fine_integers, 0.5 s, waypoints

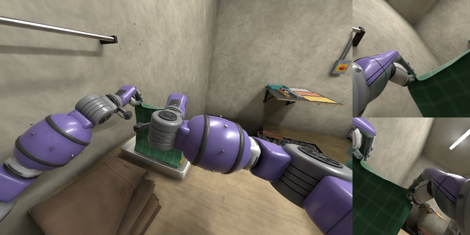R 639 61 261, 76 -6 -64, 64 -5 77, 0, tips 18 46 121, 22 56 126, 4 48 123, -12 47 121. L 699 243 273, 77 -7 -64, -64 6 -77, 0, tips 17 -48 121, 22 -55 127, 4 -50 125, -12 -47 121. Base. Head 7 26. Camera 203 11 444, 89 11 -43, 12 -99 0
63942,6068,26107,17612,16207,7546,0,1841,4591,12129,2178,5576,12635,437,4782,12263,-1220,4710,12117,69869,24322,27292,-16341,17830,-8381,0,1658,-4794,12130,2221,-5544,12657,443,-5020,12479,-1248,-4703,12117,0,0,0,1212,4488

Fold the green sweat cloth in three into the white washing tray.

66470,5221,23273,17884,16256,7341,0,1903,6693,11024,1942,3539,11689,451,4513,12113,-1221,4704,12118,72407,23518,24241,-16479,18134,-8219,0,1888,-6838,11028,1937,-3385,11714,487,-4257,12036,-1248,-4760,12118,-29,-10,1,1208,4482
